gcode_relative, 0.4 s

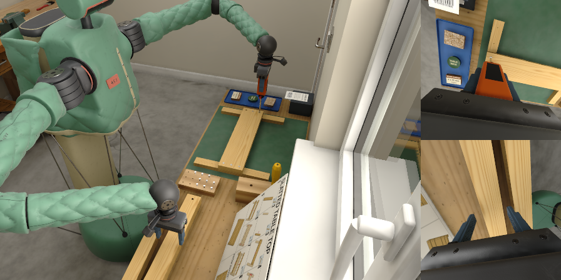R 581 -496 80, 0 0 -100, -100 0 0, 69. L 699 346 187, 1 1 -100, 1 -100 -1, 42. Base. Camera 904 -1049 1009, -24 73 -64, 95 32 0

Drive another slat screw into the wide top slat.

T2 G91 G1 X-0.8 Y-0.2 Z-1.7 A0.0 B0.0 C0.0 S32.1
